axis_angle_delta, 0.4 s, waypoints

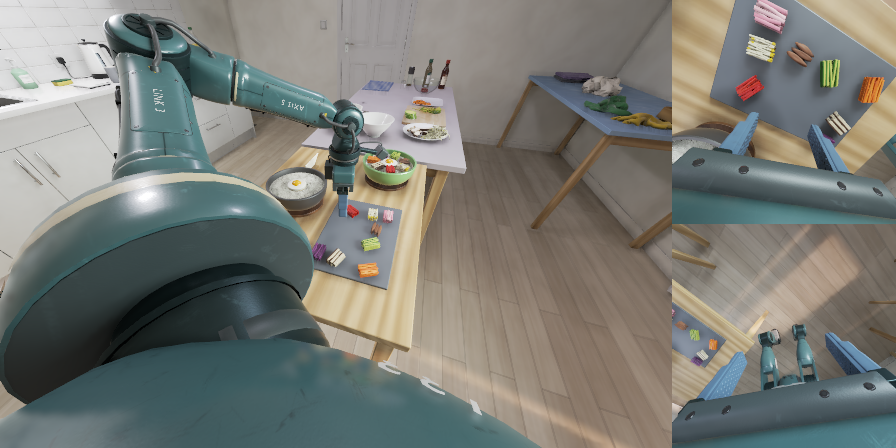R 410 -72 350, 0 0 -100, 0 -100 0, 110. L 375 432 103, 1 0 -100, -66 -75 -1, 70. Base. Head 53 43. Camera 79 67 463, 44 59 -68, 80 -60 0

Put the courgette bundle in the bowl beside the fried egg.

right position: 0.0 0.0 0.0; rotation: 0.93 0.35 0.10 0.1
left position: 2.0 -10.0 -4.7; rotation: -0.04 0.00 1.00 18.8
base: 0.0 0.0 0.0
